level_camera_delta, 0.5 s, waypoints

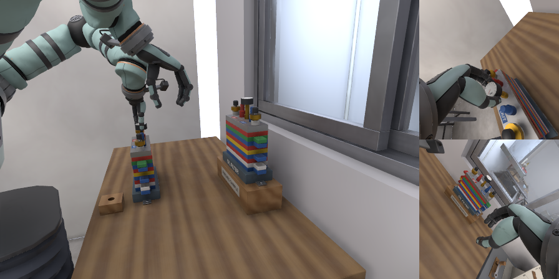R -86 68 522, 0 100 0, 90 -1 43, 33, tips 13 16 105, 20 62 105, 6 62 106. L -223 172 765, -1 100 0, 39 0 -92, 29, tips 13 -19 105, 21 -60 105, 5 -60 105. Base. Camera 1180, -1 28 96, 100 5 0

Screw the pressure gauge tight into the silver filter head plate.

R500500500500500500499t500500500i500500500m500500500 L500499500500556500484t503471489i498517495m500515494
